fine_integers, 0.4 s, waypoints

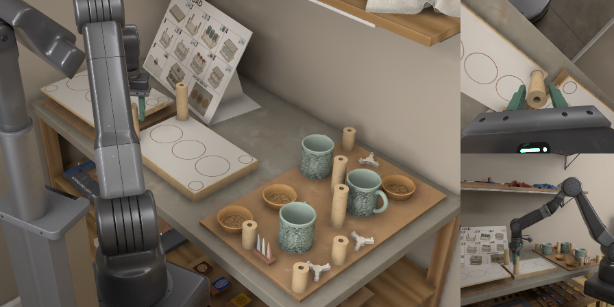R 525 321 112, 0 0 -100, -41 91 0, 47. Base. Camera -771 -671 1142, 72 38 -58, 47 -88 1
52521,32141,11151,6660,-30679,-32,4705,0,0,0

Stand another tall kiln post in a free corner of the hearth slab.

52449,31829,14964,6662,-30684,-30,4705,6,13,0
